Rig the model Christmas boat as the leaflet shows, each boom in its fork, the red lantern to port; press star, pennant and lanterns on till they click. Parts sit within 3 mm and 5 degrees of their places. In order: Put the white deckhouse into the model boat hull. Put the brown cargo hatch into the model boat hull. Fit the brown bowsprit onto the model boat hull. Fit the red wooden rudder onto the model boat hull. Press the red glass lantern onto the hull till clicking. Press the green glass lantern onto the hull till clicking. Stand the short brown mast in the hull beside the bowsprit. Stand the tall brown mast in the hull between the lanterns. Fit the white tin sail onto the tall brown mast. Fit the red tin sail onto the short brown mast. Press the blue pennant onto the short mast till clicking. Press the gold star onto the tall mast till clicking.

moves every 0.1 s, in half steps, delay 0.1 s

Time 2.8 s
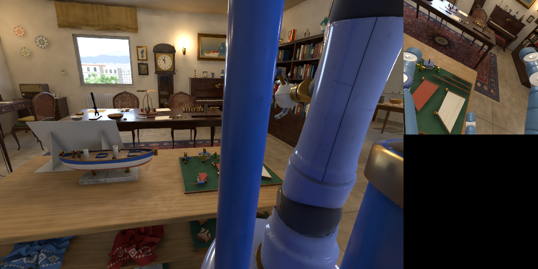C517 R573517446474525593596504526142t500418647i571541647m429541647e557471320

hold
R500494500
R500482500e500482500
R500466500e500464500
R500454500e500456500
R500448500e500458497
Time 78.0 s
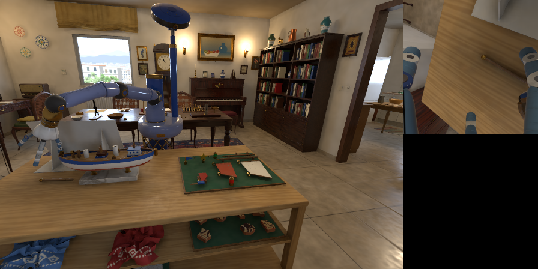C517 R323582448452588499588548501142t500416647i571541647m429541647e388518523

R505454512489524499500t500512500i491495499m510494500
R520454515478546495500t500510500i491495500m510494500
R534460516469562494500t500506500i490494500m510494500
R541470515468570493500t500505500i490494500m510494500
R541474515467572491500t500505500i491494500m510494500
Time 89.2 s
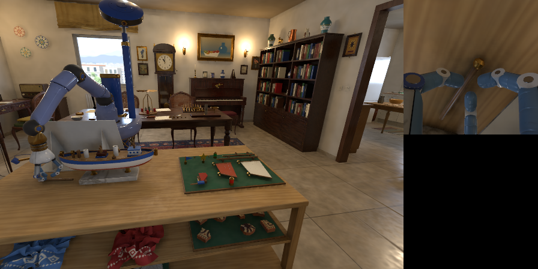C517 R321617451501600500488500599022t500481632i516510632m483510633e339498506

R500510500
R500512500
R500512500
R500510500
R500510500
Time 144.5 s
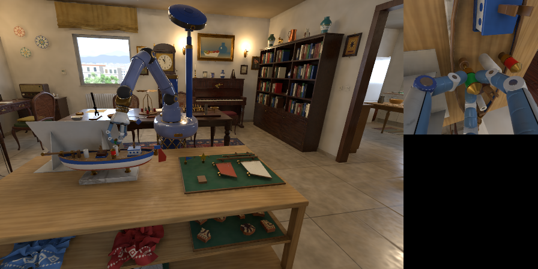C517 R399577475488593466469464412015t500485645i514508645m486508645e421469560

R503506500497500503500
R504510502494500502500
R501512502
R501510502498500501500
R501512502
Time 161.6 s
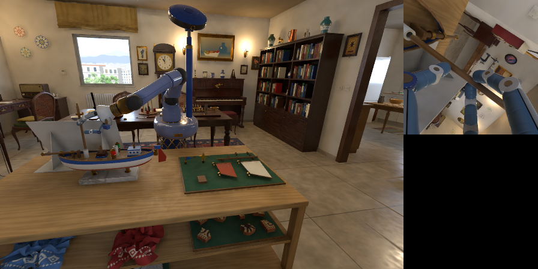C517 R370551458409537481463407493027t500459646i511505647m491505646e472498530

R498510504497500500500
R498510501
R500510500
R501512502
R501512502
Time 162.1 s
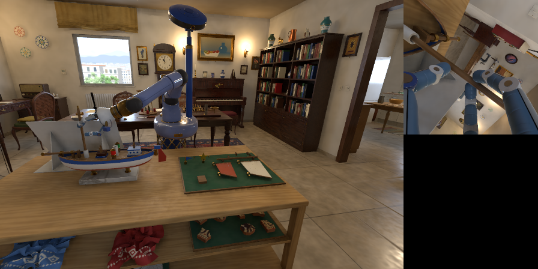C517 R370554458409537481463407494027t500459646i511505647m491505646e473500530

R500512500
R500512500
R500510500
R500510500
R500512500
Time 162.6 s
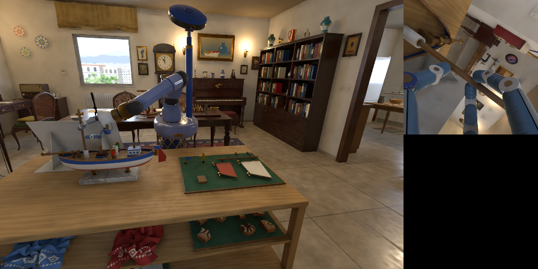C517 R370557458409537481463407494027t500459646i511505647m491505646e473502529

R500512500
R500510500
R500510500
R500512500
R500512500
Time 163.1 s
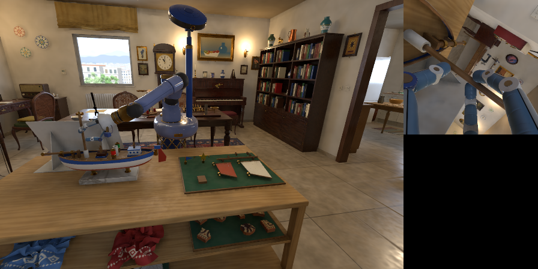C517 R370560458409537481463407494027t500459646i511505647m491505646e474504528

R500510500
R500510500
R500510500
R500498500
Rm501496500
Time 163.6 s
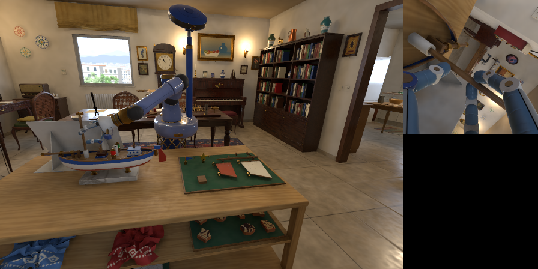C517 R370562458409537481463407494027t500459646i511507647m491507646e474506527

Rm502495500
Ri493499497
Ri496499498
Ri496499499m508499497
Ri504502500m501501499
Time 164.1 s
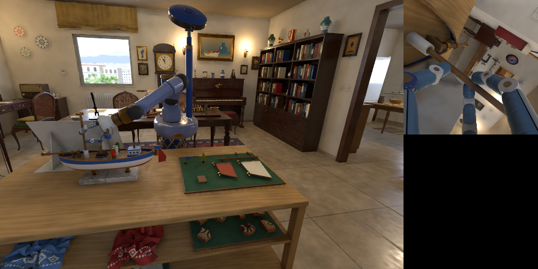C517 R370561458409537481463407494026t500459646i509505646m488504648e474505527

Rm497503500
Ri503503500
Ri503504499m495502500
Ri503503500m497502500
Ri504502500m498503499
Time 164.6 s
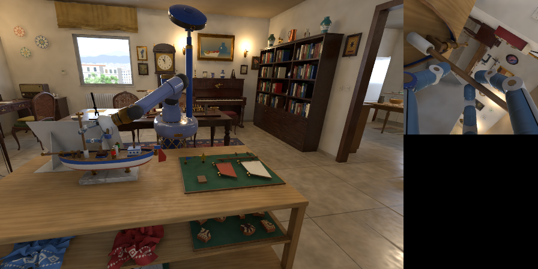C517 R370561458409537481463407494032t500459646i513508646m485506648e474505527

Ri503501501
hold
hold
hold
hold
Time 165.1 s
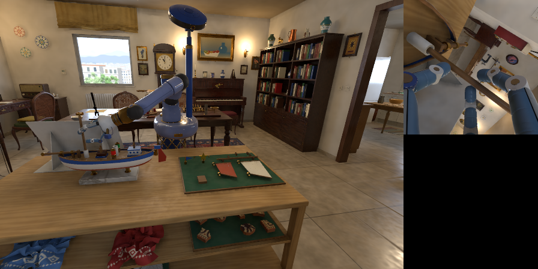C517 R370561458409537481463407494036t500459646i516510647m484509647e474505527

R524490507t500503500i504502500m496503499
R550482511t500509500
R575478519495502488500t500512500m496502500
R589482523488502473500t500512500
R590488527486502460500t500502500i499500500m501500500
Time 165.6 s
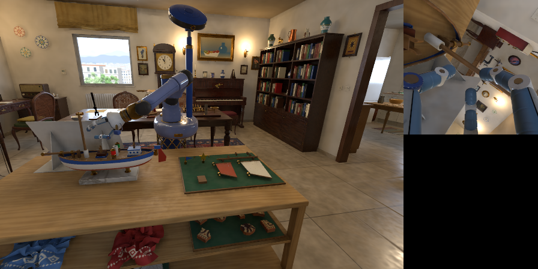C517 R385558462413545479455411498034t500471646i520512647m480511647e481495536

R591496529486502452500t500502499i494497498m506497498
R591500529488502450500t500502500i501500500m500501500
R592504528489502449500t500504500i502501500m498501500
R594510529491500448500t500503501
R595516531494498448500t500501499i498499499m502498499
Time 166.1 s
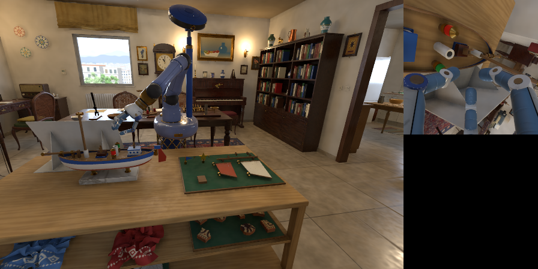C517 R410559470440575473421439507031t500474646i520512646m480512646e474473553

R598520531498496453500t500506497i491495496m509494496
R597522530500496456500t500502500i499499500m501499500
R597524530501494458500t500505499i496497498m504498498
R597524530502494462500t500498502i506503503m494504503
R597524530504494463500m495503502
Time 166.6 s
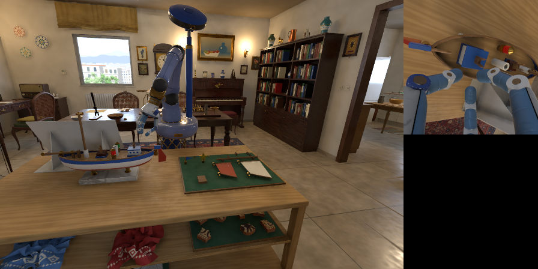C517 R437566478473592471404473503022t500479645i516509645m484509645e465464564

R598526528505494465500
R597526530505492468500
R597524530506492469500
R598524528506492472500
R598526528506490472500
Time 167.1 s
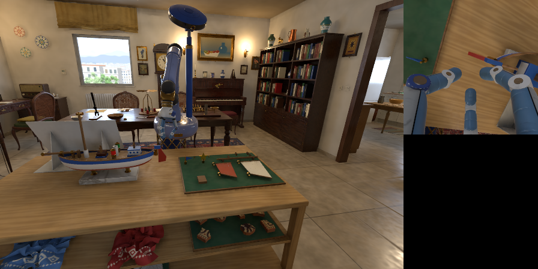C517 R462572485499596474400498497031t500476647i521511647m480512647e462462566

R599528530507490474500
R597526530507490476500
R597526530505490478500
R598526528505490478500
R598526528505490478500
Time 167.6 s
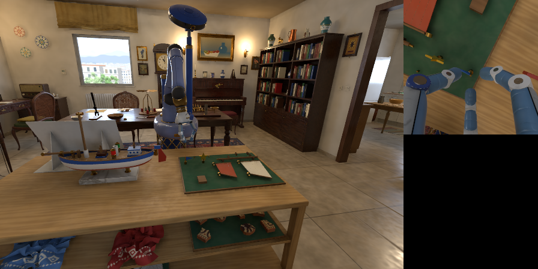C517 R491580495522595480403520487031t500476647i521512647m480512647e463463563

R598528528505490481500
R598526528503490482500
R598526528503490482500
R598526528503490482500
R600526527502492480500e501528458
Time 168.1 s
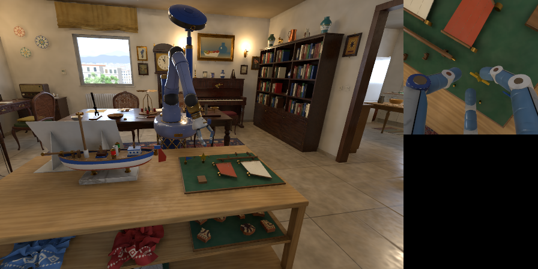C517 R518588503538591487409535480031t500476647i521512647m480512647e466468556

R600526527502492480500e499532454
R598526528502492483500e503538453
R598528528502492483500e506544451
R596532525502494483500
R583536520499496486500
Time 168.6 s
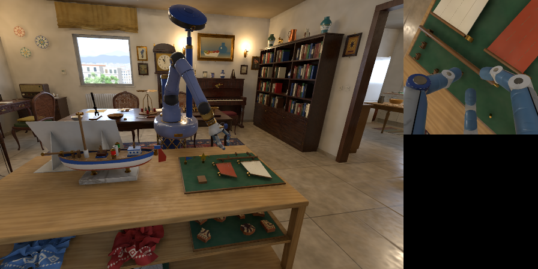C517 R545595511552585492416549475031t500476647i521512647m480512647e470479545

R568538514498496488500
R546536506
R528534500501500494500
R512520498
hold
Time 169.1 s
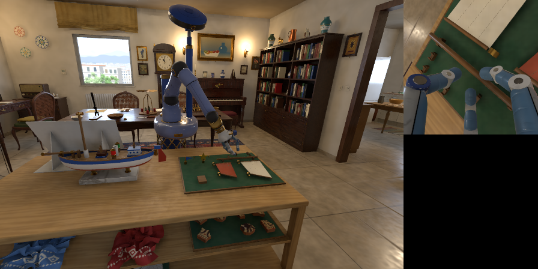C517 R556604514556582493420553473031t500476647i521512647m480512647e472489537

R500500500
hold
hold
hold
hold
Rt500495500i498499500m502499500
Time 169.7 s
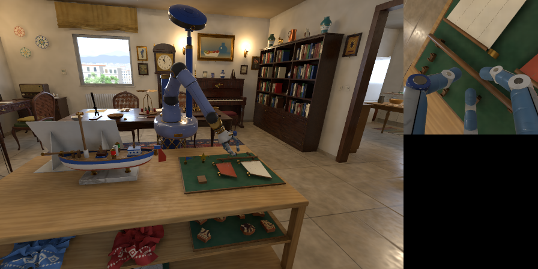C517 R556604513557582493420553473031t500476647i521512647m480512647e471490535

hold
hold
Rt500499500
hold
Ri499500500
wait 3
R508510504
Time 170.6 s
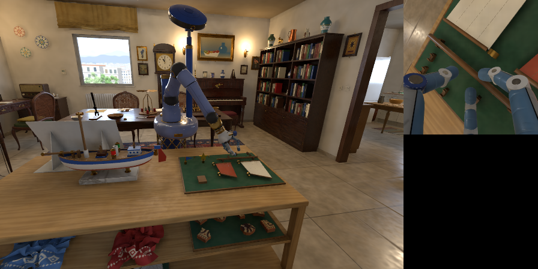C517 R556604513557582493420553473031t500471647i518511647m481511646e471490535

R517522505
R523530502498500501500
R521528501
R516522500
R512514498
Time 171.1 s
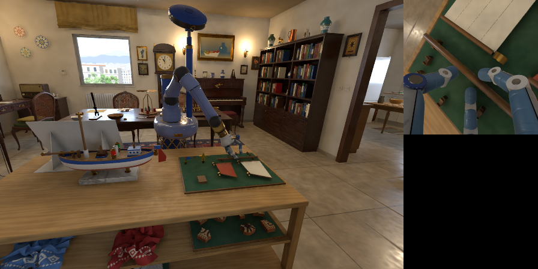C517 R561611514556582493420553473031t500471647i518511647m481511646e476496533

R506508501
hold
hold
hold
Ri496498501m504498501
hold
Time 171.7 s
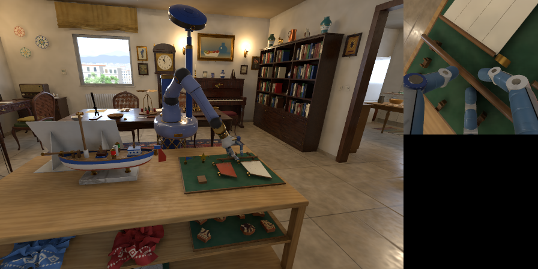C517 R562612514557582492420553473031t500471647i518510647m482511647e476498532

hold
Ri496497500m504498500
Ri495497499m504498500
Ri495497499m504497500
Ri495497498m505497499
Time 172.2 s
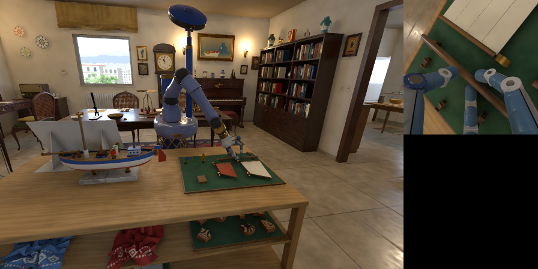C517 R562612514557582492420553473022t500471647i512507648m487508648e476498532

Ri494497498
Ri493498498m507497498
Ri492499497m508498497
Ri490499496m509499496
Rm510499496
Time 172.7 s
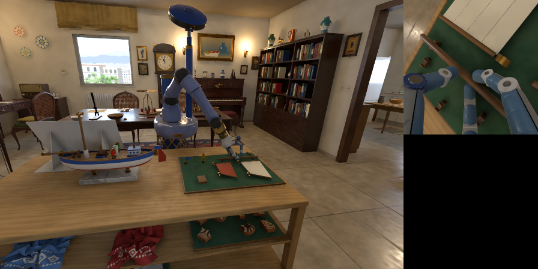C517 R562612514557582492420553473020t500471647i511505648m488506648e476498532

R500496500i489501496m511500496
R499472498500498500500
R495448497
R472432492491494505500
R447430486482488510500
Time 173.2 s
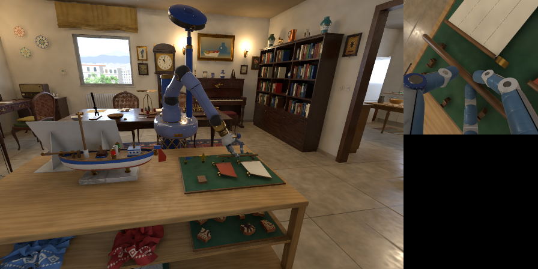C517 R561605513556582492420552471020t500471647i511506648m488507648e476488538

R424434480475484513500
R411444477471484516500
R409450477470484517500
R407452475470486520500
R406452474470486520500
